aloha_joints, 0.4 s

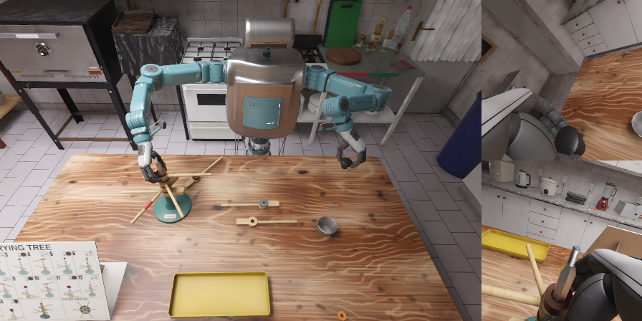R joints 115 63 -112 79 -71 42 -156, 618 -370 231, 5 44 -90, 99 -11 0, 38, tips 15 20 124, 21 73 125, 4 73 125. L joints 107 50 -82 102 62 -115 102, 529 335 292, 0 0 -100, -50 -87 0, 33, tips 16 -22 124, 21 -70 125, 4 -68 125. Torso joints 294. Base. Camera 1215 3 979, -68 -7 -73, -11 99 0
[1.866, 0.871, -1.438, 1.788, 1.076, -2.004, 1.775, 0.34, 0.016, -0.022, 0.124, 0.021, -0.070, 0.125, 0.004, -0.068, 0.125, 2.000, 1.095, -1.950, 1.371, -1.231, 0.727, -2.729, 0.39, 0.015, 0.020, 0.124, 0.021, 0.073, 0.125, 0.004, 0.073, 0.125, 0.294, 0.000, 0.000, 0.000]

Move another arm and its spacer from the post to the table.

[1.874, 0.871, -1.434, 1.787, 1.080, -2.010, 1.772, 0.18, 0.018, -0.042, 0.119, 0.020, -0.055, 0.121, 0.004, -0.064, 0.124, 2.148, 1.071, -1.958, 1.334, -1.196, 0.866, -2.715, 0.23, 0.016, 0.036, 0.122, 0.021, 0.062, 0.123, 0.004, 0.067, 0.124, 0.291, 0.000, 0.000, 0.000]
